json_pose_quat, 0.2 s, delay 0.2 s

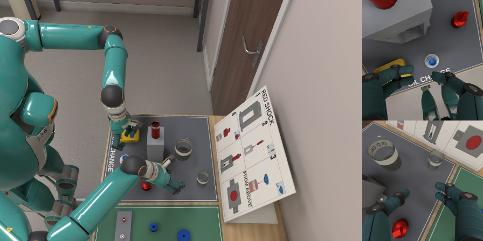R 589 -144 73, 52 26 -81, 55 -83 8, 51, tips 0 -35 145, 12 33 147, -12 33 147. L 413 -3 89, 11 -5 -99, -39 -92 0, 30, tips 0 24 129, 12 -23 130, -12 -23 131. Base. Camera 543 -592 972, 7 62 -78, 100 -2 7
{"right": {"position": [0.589, -0.144, 0.073], "rotation": [0.050, -0.908, -0.288, -0.300], "gripper": 0.051, "thumb": [0.000, -0.035, 0.145], "index": [0.012, 0.033, 0.147], "middle": [-0.012, 0.033, 0.147]}, "left": {"position": [0.413, -0.003, 0.089], "rotation": [0.011, 0.978, -0.199, 0.059], "gripper": 0.030, "thumb": [0.000, 0.024, 0.129], "index": [0.012, -0.023, 0.130], "middle": [-0.012, -0.023, 0.131]}, "base": [0.000, 0.000, 0.000]}

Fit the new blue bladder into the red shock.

{"right": {"position": [0.512, -0.142, 0.074], "rotation": [0.008, -0.920, -0.387, -0.061], "thumb": [0.000, -0.034, 0.145]}, "left": {"position": [0.405, -0.032, 0.046], "rotation": [-0.001, 0.980, -0.198, 0.003], "gripper": 0.031, "thumb": [0.000, 0.025, 0.129]}}
